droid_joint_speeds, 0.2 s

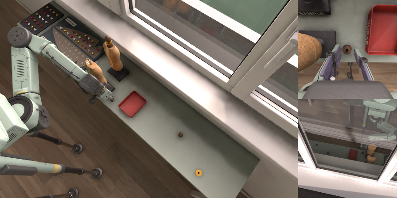R joints -61 107 87 144 -89 -78 -88, 564 -55 48, 23 2 -97, 7 -100 0, 39. Torso joints 611. Base. Camera 435 -530 1006, 26 30 -92, 72 -70 -2

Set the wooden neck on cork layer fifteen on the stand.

[0.05, -0.08, 0.22, 0.00, 0.22, 0.05, -0.05, 0.67, 0.000, 0.000, 0.000, 0.00]
